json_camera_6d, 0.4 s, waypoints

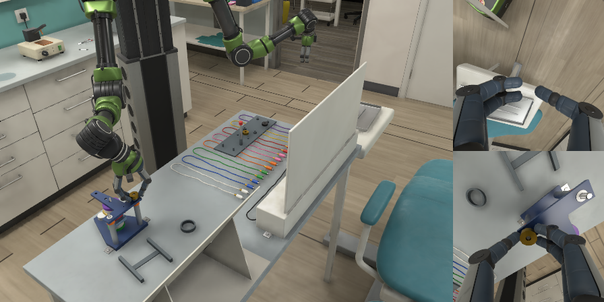R -285 132 1215, 3 84 55, -93 22 -29, 22, tips 0 -21 145, 12 18 147, -12 18 147. L 394 -445 1963, 3 84 55, 34 -52 78, 17, tips 0 18 130, 12 -17 131, -12 -16 130. Base. Camera 909, -3 -83 -55
{"right": {"position": [-0.285, 0.132, 1.215], "rotation": [0.368, 0.500, -0.784, -0.929, 0.223, -0.294], "gripper": 0.022, "thumb": [0.000, -0.021, 0.145], "index": [0.012, 0.018, 0.147], "middle": [-0.012, 0.018, 0.147]}, "left": {"position": [0.394, -0.445, 1.963], "rotation": [-0.939, -0.164, 0.301, 0.342, -0.525, 0.780], "gripper": 0.017, "thumb": [0.000, 0.018, 0.130], "index": [0.012, -0.017, 0.131], "middle": [-0.012, -0.016, 0.130]}, "base": [0.000, 0.000, 0.000]}

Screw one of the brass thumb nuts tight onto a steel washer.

{"right": {"position": [-0.284, 0.131, 1.215], "rotation": [-0.379, 0.523, -0.764, -0.925, -0.190, 0.329], "gripper": 0.001, "thumb": [0.000, 0.005, 0.133], "index": [0.012, -0.004, 0.138], "middle": [-0.012, -0.004, 0.137]}, "left": {"position": [0.394, -0.445, 1.964], "rotation": [-0.937, -0.173, 0.304, 0.349, -0.524, 0.777], "gripper": 0.017, "thumb": [0.000, 0.017, 0.130], "index": [0.012, -0.018, 0.131], "middle": [-0.012, -0.016, 0.130]}, "base": [0.000, -0.001, 0.000]}
